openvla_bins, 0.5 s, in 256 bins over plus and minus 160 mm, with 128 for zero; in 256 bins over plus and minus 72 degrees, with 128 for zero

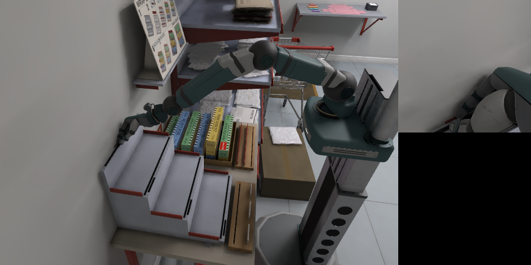R -293 29 1018, -54 82 -17, -70 -32 64, 0, tips 15 37 124, 16 56 125, 6 44 74. Base. Camera 1845, -1 -78 -62

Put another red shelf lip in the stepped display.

130 126 124 130 126 128 52 128 116 128 127 143 128 128 128 128 128 128 128
